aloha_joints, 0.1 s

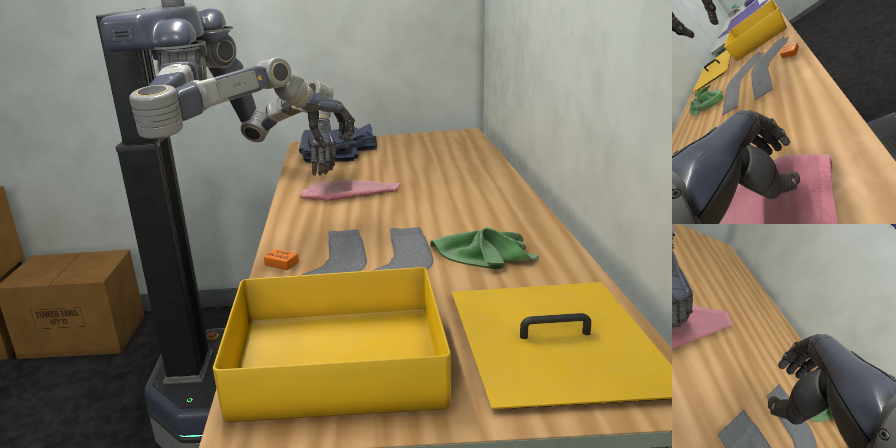R joints 84 83 -89 124 74 -49 14, 433 -216 251, 15 8 -98, 86 48 17, 41, tips 14 19 124, 21 75 125, 4 75 125, -13 76 122, -28 77 110. L joints 47 29 -71 103 61 -88 -42, 365 49 96, -13 -2 -99, -14 99 0, 39, tips 14 -20 124, 21 -74 125, 4 -74 125, -13 -75 121, -28 -76 109. Torso joints 626. Base. Camera 484 -1746 639, -4 93 -38, 100 1 -8
[0.821, 0.509, -1.247, 1.792, 1.063, -1.544, -0.726, 0.40, 0.014, -0.020, 0.124, 0.021, -0.074, 0.125, 0.004, -0.074, 0.125, -0.013, -0.075, 0.121, -0.028, -0.076, 0.109, 1.461, 1.447, -1.551, 2.164, 1.295, -0.851, 0.245, 0.43, 0.014, 0.019, 0.124, 0.021, 0.075, 0.125, 0.004, 0.075, 0.125, -0.013, 0.076, 0.122, -0.028, 0.077, 0.110, 0.626, 0.000, 0.000, 0.000]

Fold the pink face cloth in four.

[0.855, 0.515, -1.247, 1.891, 1.023, -1.555, -0.618, 0.43, 0.015, -0.019, 0.124, 0.021, -0.075, 0.125, 0.004, -0.075, 0.125, -0.013, -0.075, 0.121, -0.028, -0.077, 0.109, 1.458, 1.449, -1.548, 2.163, 1.297, -0.853, 0.247, 0.43, 0.015, 0.019, 0.124, 0.021, 0.075, 0.125, 0.004, 0.075, 0.125, -0.012, 0.076, 0.122, -0.028, 0.077, 0.110, 0.625, 0.000, 0.000, 0.000]
